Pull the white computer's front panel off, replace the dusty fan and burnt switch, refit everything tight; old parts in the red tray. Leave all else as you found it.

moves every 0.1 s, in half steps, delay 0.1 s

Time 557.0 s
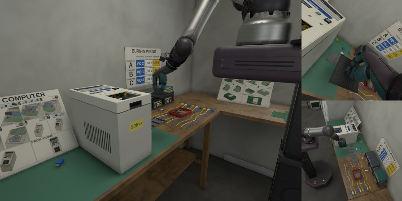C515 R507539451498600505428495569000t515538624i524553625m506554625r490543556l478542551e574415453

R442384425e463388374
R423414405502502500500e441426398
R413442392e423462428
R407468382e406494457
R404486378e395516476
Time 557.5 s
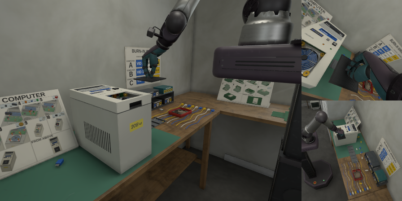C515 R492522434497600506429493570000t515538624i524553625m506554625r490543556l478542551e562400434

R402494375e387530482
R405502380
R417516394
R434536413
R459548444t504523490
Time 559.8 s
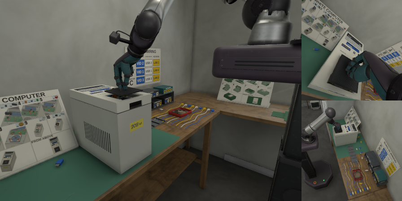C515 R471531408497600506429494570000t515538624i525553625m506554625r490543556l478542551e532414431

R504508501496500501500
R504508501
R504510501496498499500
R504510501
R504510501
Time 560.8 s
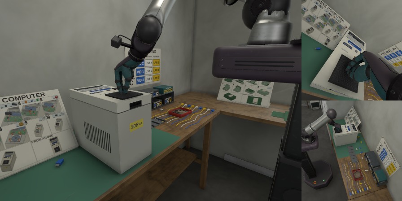C515 R472535408497600503429496570000t515538624i525553625m506554625r490543556l478542551e531417434

hold
R502498500t504522491i496487494m499489494
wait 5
R504502501
R504504501
R504508501
R504512501
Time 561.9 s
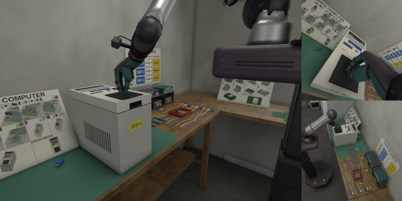C515 R472535408497600503428496570000t515538624i524553625m505554624r490543556l478542551e531418434

R504516501
R504520501
hold
Rt503523490i497488495
R504514501
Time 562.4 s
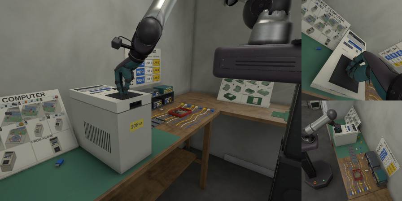C515 R472535408496600502428496570000t515539623i524553625m505555625r490543556l478542551e531418434

R504508501
R504504501
R504500501
hold
hold
hold
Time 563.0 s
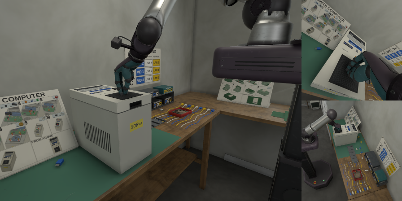C515 R472535408497600502428496570000t515538623i524553625m505555625r490543556l478542551e531418434

R504498501t502517493i497491496m500492496
Rt501506498i499497499m500497499
Rt500499500i500501500m500501500
Rt500497500i501503500m500503500
Rt500495500i500505500m500505500
R504496501t500482500i501519499m500518500r500498504l500498504
R504488501t500467499i500529499m500528500r500499504l500499503
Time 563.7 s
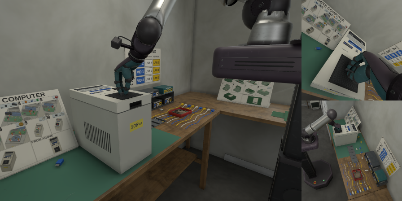C515 R472535408497600503429496570015t515532624i524561626m505562625r490543556l478541552e531417434

R504474501t501458497i500530499m501529500r500498507l501498506
R506452499t500478499i499519500m501518500l501500503
R511432498502498500500t500495500r500500504l500500503
R521416494504496503500t500506502r500500502l500500502
R534406490505494505500t500505501r500500502
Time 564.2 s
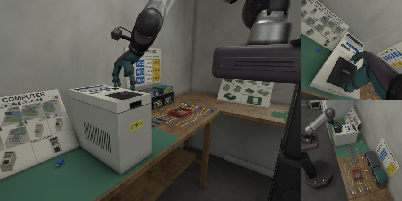C515 R473526408496600503428495569075t515501624i524591625m506590625r490541564l478540558e538410431

R549406486508492510500
R557412486510492510500r500500502l501500501
R555430487510492510500
R544446489509494508500e568452457
R530468493
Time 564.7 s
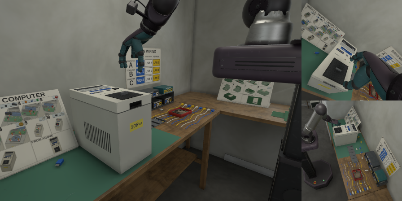C515 R482510405490599509425486565073t515503624i524591625m506590625r490541566l479540559e554395420

R517482497
hold
hold
hold
hold
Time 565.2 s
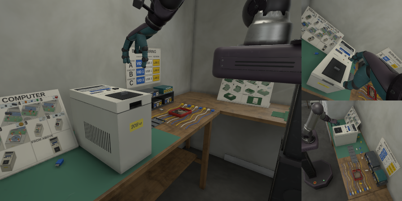C515 R483508405489599510425485564073t515503624i524591625m506590625r490541566l479540559e557393419

hold
hold
hold
hold
hold
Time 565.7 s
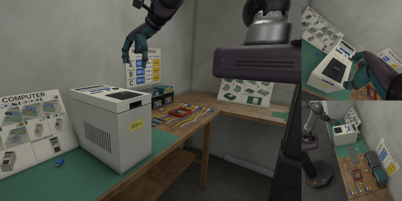C515 R483508405489599510425485564073t515503624i524591625m506590625r490541566l479540559e557393419

done
